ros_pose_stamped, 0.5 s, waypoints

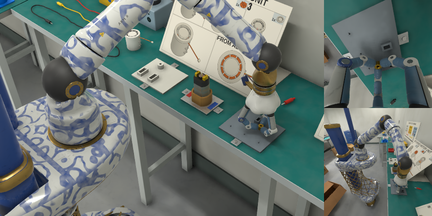R 450 -322 24, 1 -1 -100, 64 -76 1, 12, tips 0 -14 132, 13 7 132, -12 7 132. Base. Camera -404 -877 1031, 49 55 -67, 71 -70 -7
pose: {position: {x: 0.4501, y: -0.3220, z: 0.0235}, orientation: {x: 0.939, y: 0.343, z: 0.003, w: 0.004}}
gripper: {position: 0.0118}
thumb: {thumb_x: 0.0000, thumb_y: -0.0141, thumb_z: 0.1320}
index: {index_x: 0.0125, index_y: 0.0065, index_z: 0.1319}
middle: {middle_x: -0.0117, middle_y: 0.0067, middle_z: 0.1325}
base: {forward: 0.0000, left: 0.0000, turn_left: 0.000}

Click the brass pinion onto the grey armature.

pose: {position: {x: 0.4491, y: -0.2413, z: 0.0842}, orientation: {x: 0.951, y: 0.309, z: 0.001, w: 0.002}}
gripper: {position: 0.0000}
thumb: {thumb_x: 0.0000, thumb_y: -0.0122, thumb_z: 0.1311}
index: {index_x: 0.0088, index_y: 0.0056, index_z: 0.1302}
middle: {middle_x: -0.0081, middle_y: 0.0044, middle_z: 0.1298}
base: {forward: 0.0002, left: -0.0001, turn_left: 0.000}
